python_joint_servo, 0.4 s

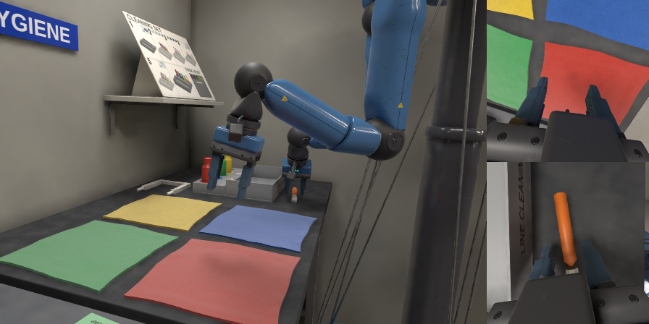R joints -42 -12 103 -24 -106 119, 307 -131 31, 7 -46 -88, -99 -16 0, 42. L joints 32 -7 122 7 -105 -120, 378 375 143, 21 0 -98, -98 -1 -21, 56. Torso joints 757. Base. Camera 149 1000 312, 29 -94 -17, -95 -31 4
right.servo_j([-0.728, -0.201, 1.796, -0.424, -1.849, 2.076])
right.gripper.move(0.042)
left.servo_j([0.567, -0.115, 2.137, 0.118, -1.839, -2.090])
left.gripper.move(0.056)
torso.move(0.757)
base.move(0.000, 0.000, 0.000)

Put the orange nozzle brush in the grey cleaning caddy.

right.servo_j([-0.718, -0.203, 1.756, -0.422, -1.805, 2.084])
